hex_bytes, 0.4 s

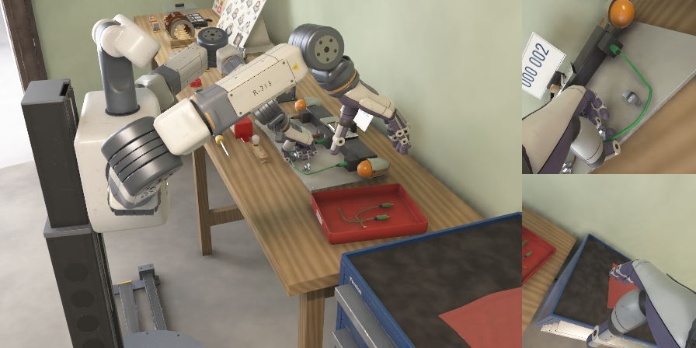R 183 482 922, 0 100 0, 99 0 17, 96, tips 15 -12 123, 21 106 124, 4 106 125, -13 107 122, -28 104 102. L 100 842 1518, -4 98 21, -98 0 -20, 7, tips 17 -31 106, 18 -63 107, 6 -44 74, -10 -40 66, -21 -39 60. Base. Camera 839, -1 50 86, 100 2 0

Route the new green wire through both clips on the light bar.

8008008008008008000008008008008008008008008008008008008008008008007AF8DB717800800800EC2800800800800800800800800800800800800800800800800800800
